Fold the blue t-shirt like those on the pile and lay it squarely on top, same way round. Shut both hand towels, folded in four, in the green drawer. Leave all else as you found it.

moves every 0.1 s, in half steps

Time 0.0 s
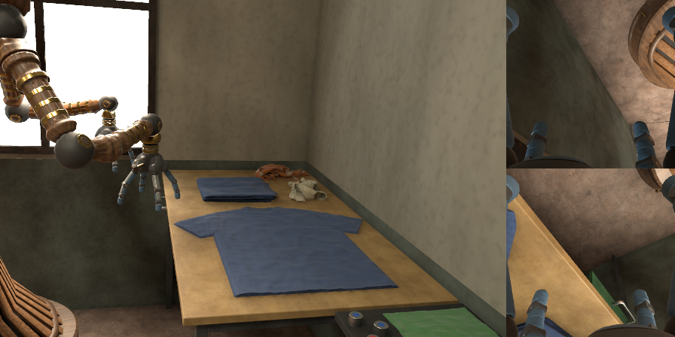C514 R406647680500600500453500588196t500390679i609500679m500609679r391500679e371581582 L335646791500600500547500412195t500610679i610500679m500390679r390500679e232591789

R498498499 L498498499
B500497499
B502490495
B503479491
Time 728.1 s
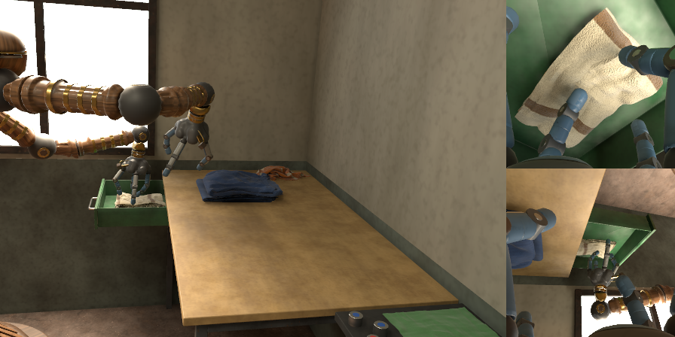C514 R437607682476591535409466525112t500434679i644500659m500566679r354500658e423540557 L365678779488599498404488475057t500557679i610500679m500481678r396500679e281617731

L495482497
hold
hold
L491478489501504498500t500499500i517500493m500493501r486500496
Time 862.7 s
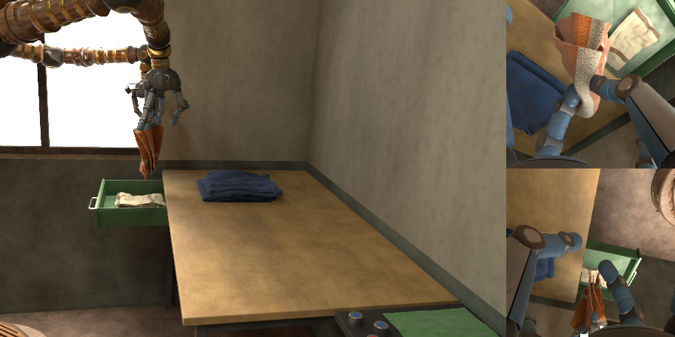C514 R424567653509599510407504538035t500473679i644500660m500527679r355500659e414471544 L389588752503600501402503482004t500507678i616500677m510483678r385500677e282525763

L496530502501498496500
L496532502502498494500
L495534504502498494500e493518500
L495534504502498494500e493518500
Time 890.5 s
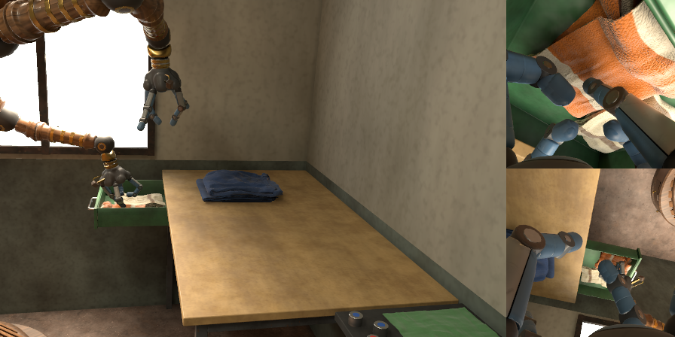C514 R424567653509599510407504538035t500473679i644500660m500527679r355500659e414472544 L363681747526596506406527478014t500500679i534500633m500466632r466500632e242591737

L498506499
L498506499
L497506500
L497506500
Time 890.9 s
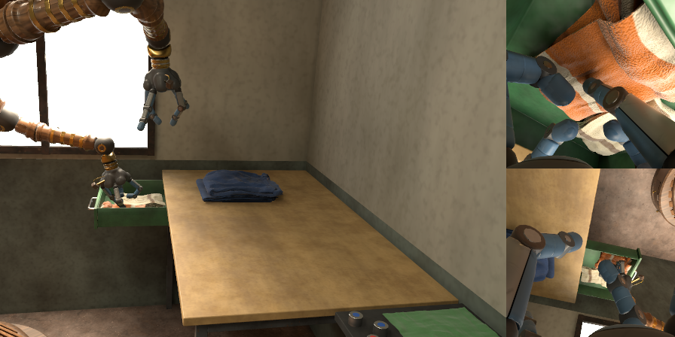C514 R424567653509599510407504538035t500473679i644500660m500527679r355500659e414472544 L363682747526596506406526478014t500500679i534500633m500466632r466500632e242591737

L498508499
L498508499
L497506500
L497506500
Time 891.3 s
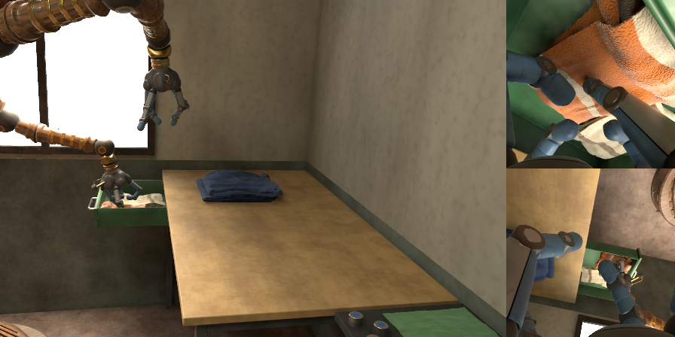C514 R424567653509599510407504538035t500473679i644500660m500527679r355500659e414472544 L363684747526596506406527478014t500500679i534500633m500466632r466500632e243591736

L498506499
L498506499
L498508499
L497508498
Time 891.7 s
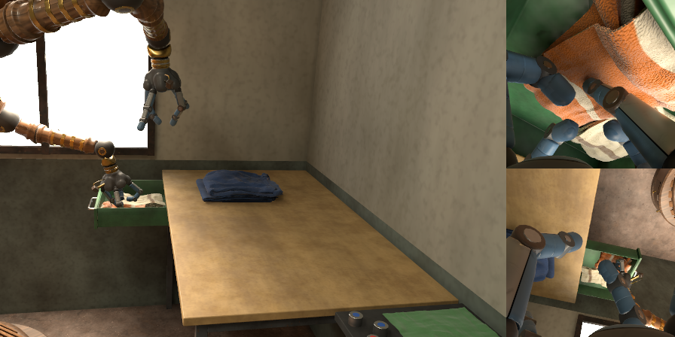C514 R424567653509599510407504538035t500473679i644500660m500527679r355500659e414472544 L363686747526596506406526478014t500500679i534500633m500466632r466500632e243592736

L496508499
L497508500
L498508499
L498508499t500503501
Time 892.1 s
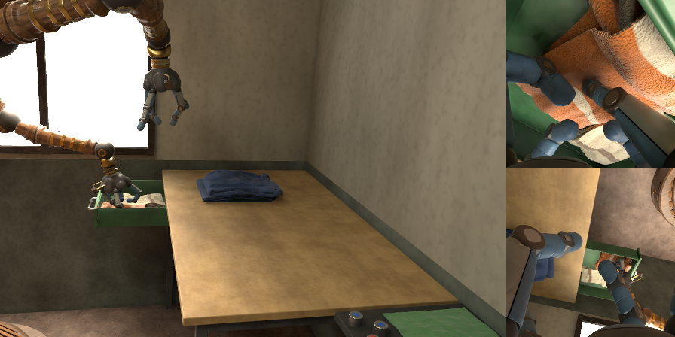C514 R424567653509599510407504538035t500473679i644500660m500527679r355500659e414472544 L363688747526596506406527478011t500497677i534500633m500466632r466500632e244592735

L497498500t500504502
Lt500506503
Lt500506503
Lt500506503
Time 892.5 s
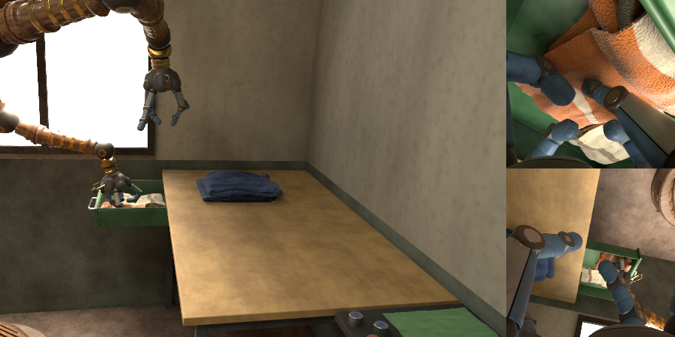C514 R424567653509599510407504538035t500473679i644500660m500527679r355500659e414472544 L363687747526596506406527478012t500498677i534500633m500466632r466500632e244592735

Lt500506503
hold
L498500499t500506503
L500500500t500506504
L503500500
L504502501
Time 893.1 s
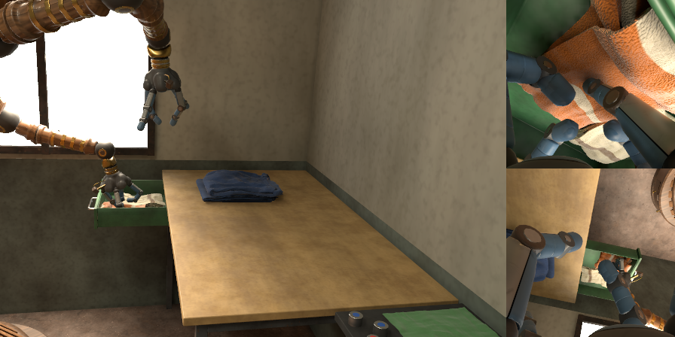C514 R424567653509599510407504538035t500473679i644500660m500527679r355500659e414472544 L363687747526596506406527478014t500500679i534500633m500466632r466500632e244592735

L506502502t500505502
L509502501
L509504501
L509504501
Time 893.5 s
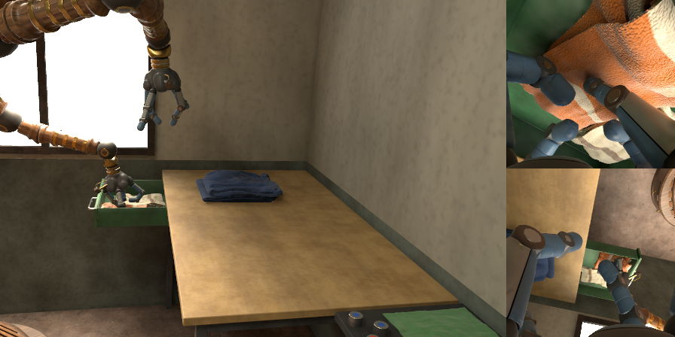C514 R424567653509599510407504538035t500473679i644500660m500527679r355500659e414472544 L365687747526596506406527478015t500501679i534500633m500466632r466500632e247591735

L509502504
L510502502t500504502
L510502502
L510502502
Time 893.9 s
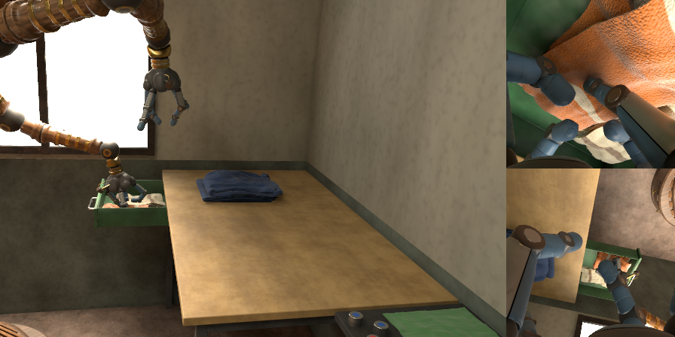C514 R424567653509599510407504538035t500473679i644500660m500527679r355500659e414472544 L368687748526596506406526478015t500501679i534500633m500466632r466500632e249590736

L512502504
L512502504
L512502504t500503502
L513502502
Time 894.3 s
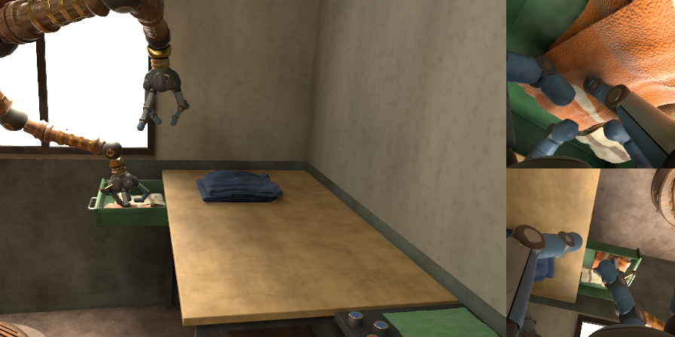C514 R424567653509599510407504538035t500473679i644500660m500527679r355500659e414472544 L370687749526596506406526478015t500501679i534500633m500466632r466500632e253589736

L513502502
L510502502t500503501
L510502502
L510502502
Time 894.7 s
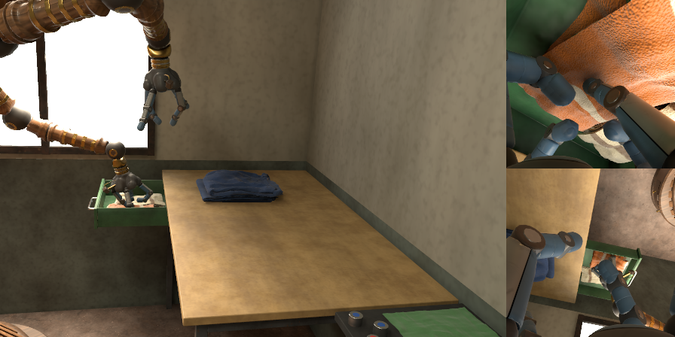C514 R424567653509599510407504538035t500473679i644500660m500527679r355500659e414472544 L374687749526596506406526478014t500500679i534500633m500466632r466500632e256588736

L512502504
L510500502
L510500502
L510502502
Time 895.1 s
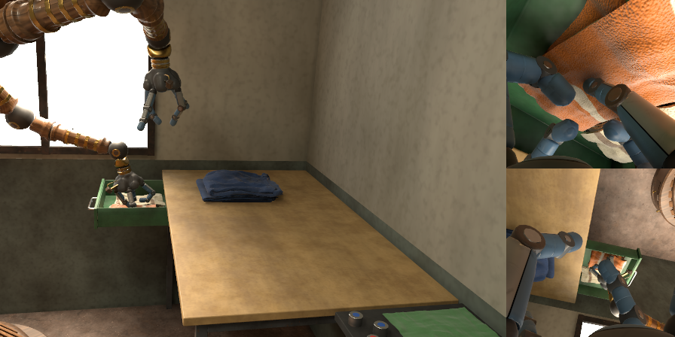C514 R424567653509599510407504538035t500473679i644500660m500527679r355500659e414472544 L377687750526596506406526478015t500500679i534500633m500466632r466500632e259587736

L509502501
L508502503
L508502503t500503502
L506502502
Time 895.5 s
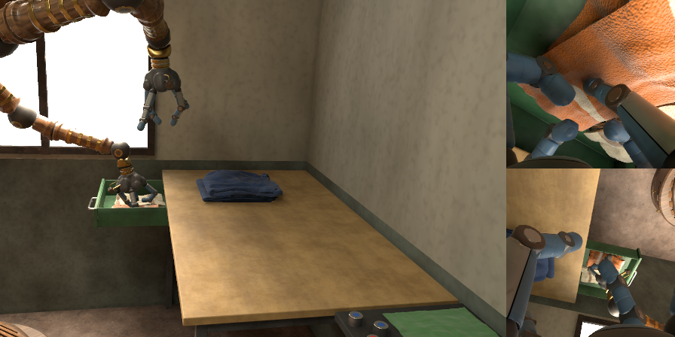C514 R424567653509599510407504538035t500473679i644500660m500527679r355500659e414471544 L379687750526596506406527478014t500500678i534500633m500466632r466500632e262586736

L504502501
hold
hold
L497500500
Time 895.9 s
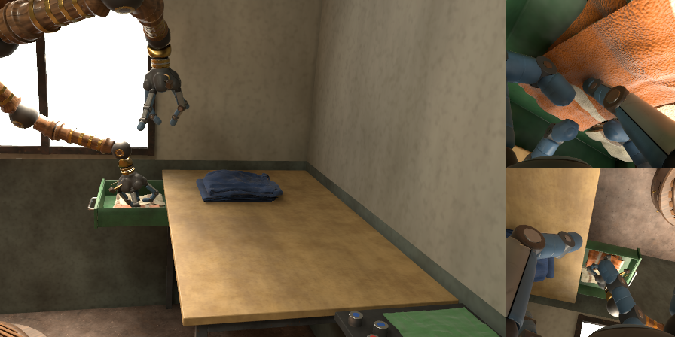C514 R424567653509599510407504538035t500473679i644500660m500527679r355500659e414471544 L380687750526596506406527478014t500500679i534500633m500466632r466500632e263586736

L497490500
L496478499
L496468499e498490513
L494464498e496488517
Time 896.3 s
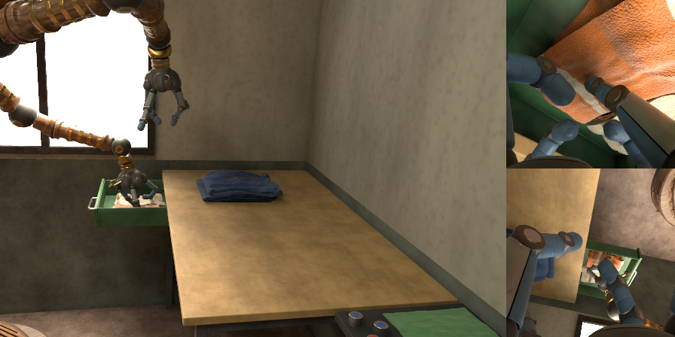C514 R424567653509599510407504538035t500473679i644500660m500527679r355500659e414471544 L380682750526596506406527478017t500503680i534500633m500466632r466500632e261585737

L493460500t500498499
L491460499
L488458499
L487458501
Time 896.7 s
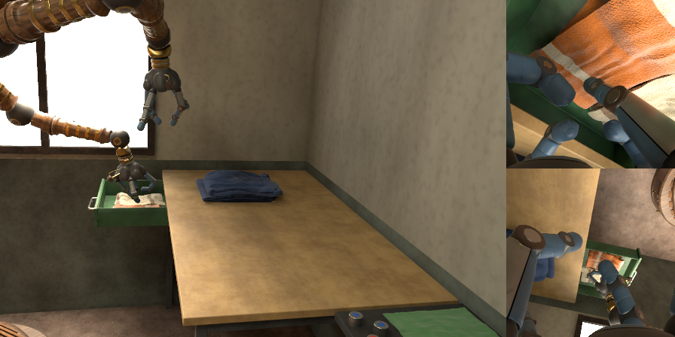C514 R424567653509599510407504538035t500473679i644500660m500527679r355500659e414471544 L378675750526596506406527478015t500501679i534500633m500466632r466500632e257584740

L486456500t500499499
L482454502
L479452502500500503500
L476452503e483486520
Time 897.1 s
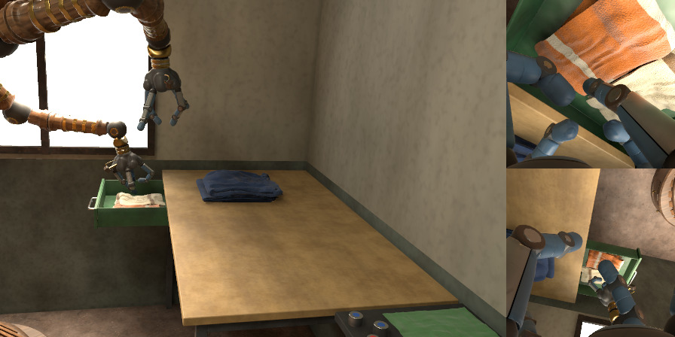C514 R424567653509599510407504538035t500473679i644500660m500527679r355500659e414471544 L374663750525597506406526478014t500500678i534500633m500466632r466500632e253584742

L473452501
L471454504
L469458503
L467460501
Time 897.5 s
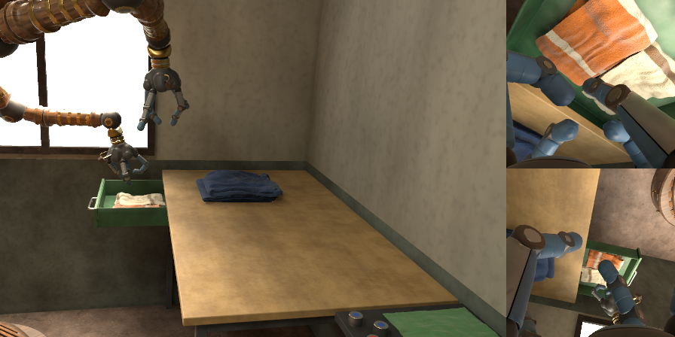C514 R424567653509599511407504538035t500473679i644500660m500527679r355500659e414472544 L369655751525597507406526478014t500500678i534500633m500466632r466500632e246582746

L466462500
L464466499498500499500
L464468499500500497500e467498509
L462470498
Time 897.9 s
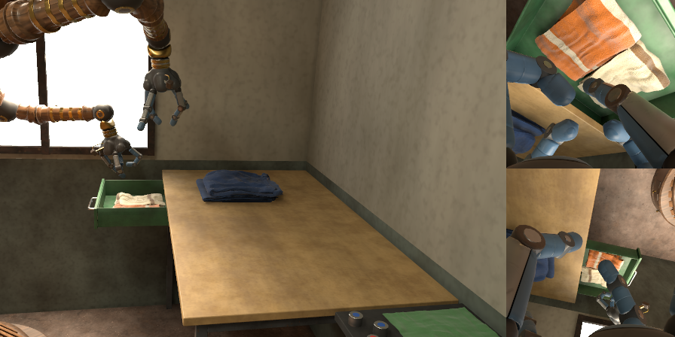C514 R424567653509599511407504538035t500473679i644500660m500527679r355500659e414472544 L361646751527596507406528478014t500500678i534500633m500466632r466500632e238583747

L461472500501502498500
L460474499500502497500
L460476499
L461480497
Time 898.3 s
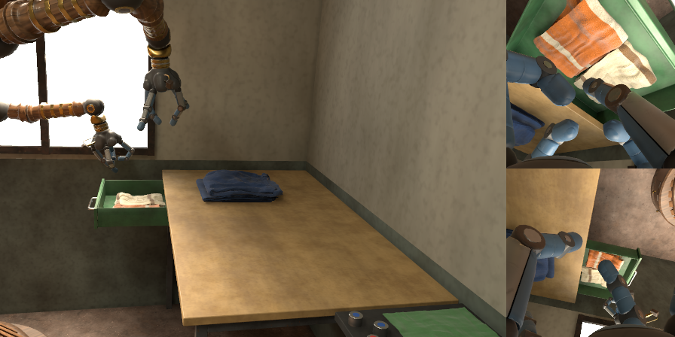C514 R424567653509599511407504538035t500473679i644500660m500527679r355500659e414472544 L352641750529596507407529479014t500500678i534500633m500466632r466500632e229584747

L462482498501500498500
L464484499
L467486499
L470488498
